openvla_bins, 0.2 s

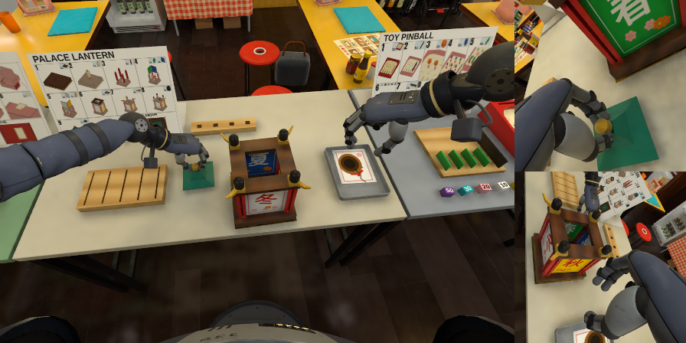R 221 -52 504, 0 56 83, -87 -42 28, 37, tips 15 21 124, 24 73 125, 6 73 126, -10 40 66, -21 39 59. L -194 -16 772, 0 56 83, -94 29 -19, 15, tips 15 -32 124, 23 -62 125, 6 -62 125, -10 -40 63, -21 -40 57. Base. Head 0 56. Camera 693, 0 -56 -83

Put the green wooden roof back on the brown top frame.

128 128 128 128 128 128 99 128 128 128 128 128 128 128 128 128 128 128 128 128 128 128 128 127 126 128 128 128 2 127 131 129 129 127 128 128 127 128 128 128 127 129 127 127 128 128 128 128 128
